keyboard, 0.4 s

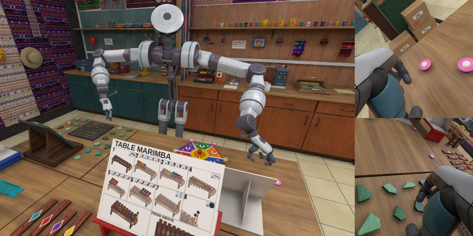R -538 620 1290, -1 100 -1, 37 0 -93, 31, tips 24 22 136, 24 94 137, 9 54 93. L 480 671 822, 0 100 1, -86 0 50, 32, tips 23 -22 137, 24 -95 138, 8 -54 93. Base. Camera 1536, 0 43 90, 100 -1 0

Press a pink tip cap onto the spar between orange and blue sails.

R> x1 L> d56 f11 s70
